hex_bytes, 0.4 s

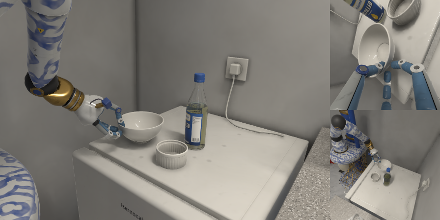R -130 306 679, 66 64 40, -54 77 -33, 16, tips 0 -5 145, 15 15 143, -14 16 143. Camera 1226, 1 34 94, 100 -3 0

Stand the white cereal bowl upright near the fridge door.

8058638617F5806803FEA800800800800800800800800800
